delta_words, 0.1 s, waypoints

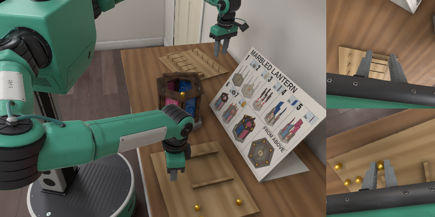R 34 662 513, 0 100 0, -8 0 100, 15. L 252 545 1071, -1 100 1, -86 -1 -51, 33. Base. Camera 740, 1 63 78, 100 -1 0

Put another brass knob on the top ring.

R left 4 up 23 away 23 tipaway 0 close 15 L down 1 away 1 tipaway 0 B500500500
